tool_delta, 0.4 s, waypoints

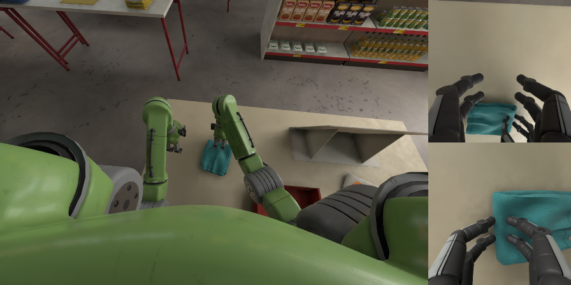R 35 678 313, -1 99 -16, -26 -16 -95, 17, tips 19 -14 147, 18 19 147, -18 19 146, -18 -15 147. L -165 598 284, 1 99 10, 16 -10 98, 57, tips 18 37 146, 18 -36 147, -18 -36 147, -18 37 147. Base. Camera 698, 0 91 42, 100 0 0

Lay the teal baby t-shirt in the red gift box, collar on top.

R501505504500501500483t500508500i500492500m500495501r500508500 L500500500500500500501t500500500i500500500m500500500r500500500 B500500500
